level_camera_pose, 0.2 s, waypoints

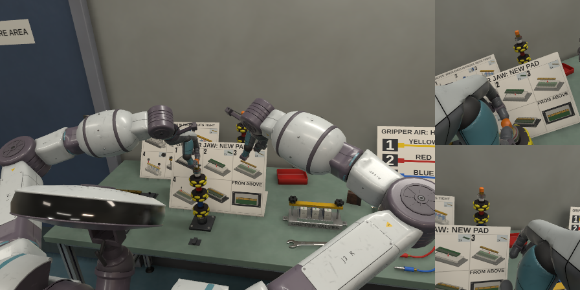R 90 494 994, -29 93 22, 61 0 79, 27, tips 24 25 134, 25 91 135, 9 54 93. L -114 519 999, 22 98 1, -12 3 -99, 5, tips 24 -39 133, 27 -73 136, 9 -56 78. Base. Camera 798, -3 41 91, 100 6 0
R523623499471593522561500579027t500500500i500500500m500500500 L472630500522598501488503401005t500500500i500500500m500500500 B500500500

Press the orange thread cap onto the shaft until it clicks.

R522623499i500500501 L471631500522598501488504401000t501495498i501505498m500501500
